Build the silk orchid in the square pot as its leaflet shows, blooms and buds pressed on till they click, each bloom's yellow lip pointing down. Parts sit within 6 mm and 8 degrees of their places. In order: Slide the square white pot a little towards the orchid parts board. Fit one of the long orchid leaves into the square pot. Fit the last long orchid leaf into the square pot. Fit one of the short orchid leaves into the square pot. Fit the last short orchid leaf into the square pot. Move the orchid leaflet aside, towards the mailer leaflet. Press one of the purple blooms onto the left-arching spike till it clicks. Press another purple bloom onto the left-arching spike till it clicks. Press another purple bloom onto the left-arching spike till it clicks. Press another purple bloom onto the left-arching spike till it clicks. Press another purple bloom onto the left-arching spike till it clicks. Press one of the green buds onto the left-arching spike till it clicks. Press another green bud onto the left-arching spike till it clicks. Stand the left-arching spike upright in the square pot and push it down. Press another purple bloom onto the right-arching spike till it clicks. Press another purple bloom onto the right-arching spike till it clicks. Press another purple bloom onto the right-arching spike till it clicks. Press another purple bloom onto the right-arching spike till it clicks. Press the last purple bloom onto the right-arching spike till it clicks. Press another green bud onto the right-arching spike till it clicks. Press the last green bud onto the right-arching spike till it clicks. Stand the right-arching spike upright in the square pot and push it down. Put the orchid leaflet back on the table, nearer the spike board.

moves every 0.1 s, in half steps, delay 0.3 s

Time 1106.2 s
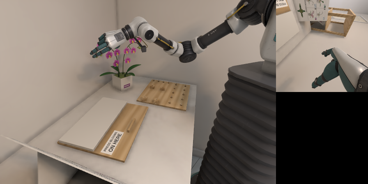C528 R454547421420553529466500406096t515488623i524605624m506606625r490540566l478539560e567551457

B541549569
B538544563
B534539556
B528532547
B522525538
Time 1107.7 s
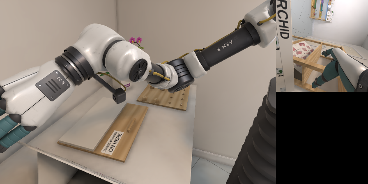C528 R448547298415553496504499400096t515488623i524605624m506606625r490540566l478539560e538551374

hold
R506494499501504493500t500512501i500488501m500488500
R512492497504510485500
R515490495507514475500t500514501i500488500m500488500
R516494497509518470500t500511500i500490500m500488500
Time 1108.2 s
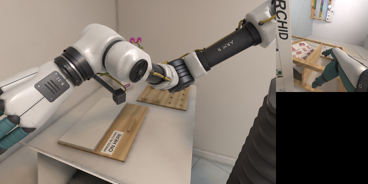C528 R448547298416554497503500400096t515490624i524602625m506604625r490540566l478539560e538551373

R517496499510520467500t500512500i500489500m500488500
R517498499511520467500t500511500i500489500m500488500
R519498498511518467500t500511500i500489500m500488500
R517500499510520467500t500510500i500488500m500488500
R517502499510520467500t500509500i500495500m500495500
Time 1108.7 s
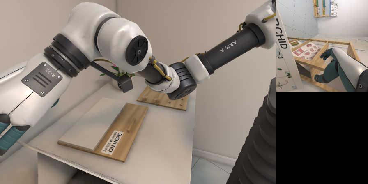C528 R452547298432572513490508401056t515511624i524582626m506583625r490540566l478539560e535551359

R517502499510520467500t500502500i500495500m500495500
R517504499510520467500t500503500
R518506501510520467500m500498500r500500499
R518508501510520467500t500507499i500495499m500497499r500501498l501500498
R518508501510518467500t500502500i500500499m500499500r500501500l501500500
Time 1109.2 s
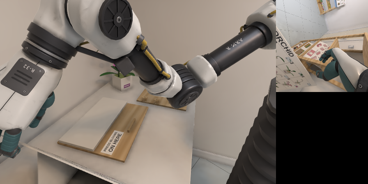C528 R456549299458586528478521405035t515521625i524571626m506571625r490540566l478539560e533546343

R517512499510518467500i500501500
R517516499511520467500m500501500r500500501l500500501
R516520502511520467500t500499500m500501500
R516524502510520469500
R516530502508516473500
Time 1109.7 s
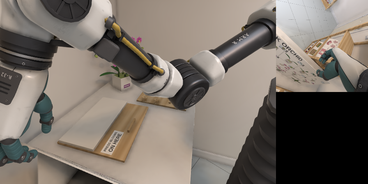C528 R461554299493591542470538412030t515524625i524570625m506570625r490540566l479539560e531539332

R513534501507514477500
R510536502505510482500
R507532501502506490500
R507520501
hold
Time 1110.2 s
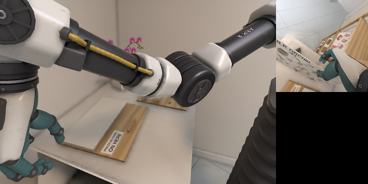C528 R464562300516587546469549419031t515524624i524570625m506570625r490540566l479539560e530534327

R504498500500500500500
hold
hold
hold
R505506507t500505500i500495500m500495500
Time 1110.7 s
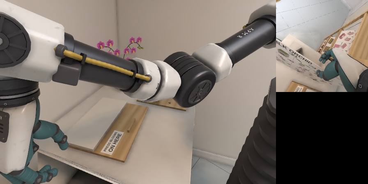C528 R465565300518587547469550419031t515524624i524570625m506570625r490540566l479539560e530534327

R507518512
R510526517t500505500i500495500m500495500
R510528517i500498500m500499500
R510526517t500507498i500496499m500497499r500500498l500500498
R510524513t500502500i500498500m500499500r500500499l501500500
R507516510t500506498i500496499m500497499r500500499l500500499
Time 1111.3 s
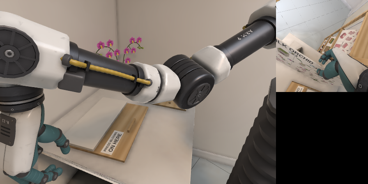C528 R466569302518587547469550419021t515529624i524565626m506565625r490540566l479539560e531538331

R506510508t500497501i500501501m500500501r500500501l500500501
hold
R505500502i500502500
hold
hold
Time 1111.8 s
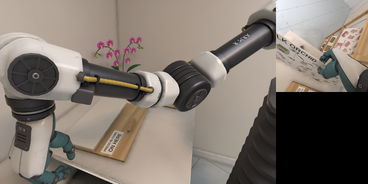C528 R467574305518587547469550419015t515533624i524562625m506563625r490540565l478539559e532542334

Rt500505500i500496500m500494500
hold
Rt500505500i500496500m500494499
Rt500505500i500495500m500494499
Rt500505500m500495500
Rt500505500i500495500m500495500
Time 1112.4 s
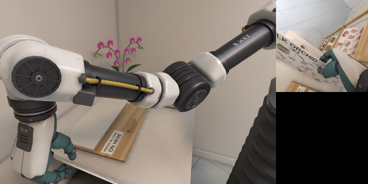C528 R467575305518587547469550419009t515535624i524559625m506558625r490540566l478539560e532542334

Rt500505500i500495500m500501500
Rt500500499i500495500
Rt501510496i499497498m500494497r500500499l501500499
Rt502519492i497492496m499489495r500500497l501500497
Rt503527488i497489494m499487494
